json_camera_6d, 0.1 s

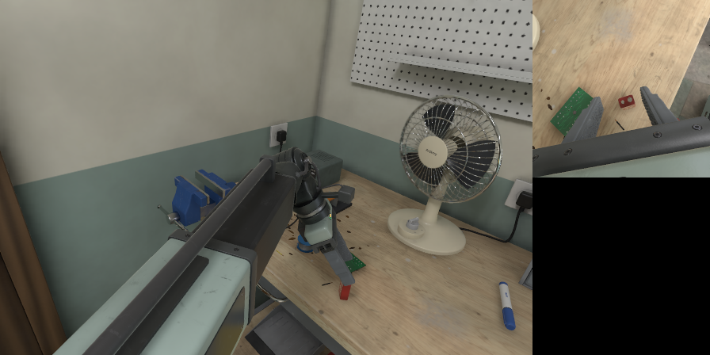R 170 189 681, 50 80 32, -17 45 -88, 60. Camera 550, 6 -89 -46
{"arm": {"position": [0.170, 0.189, 0.681], "rotation": [0.848, -0.388, -0.362, -0.169, 0.449, -0.877], "gripper": 0.060}}

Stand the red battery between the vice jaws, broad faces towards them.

{"arm": {"position": [0.169, 0.196, 0.683], "rotation": [0.873, -0.350, -0.339, -0.160, 0.451, -0.878], "gripper": 0.060}}
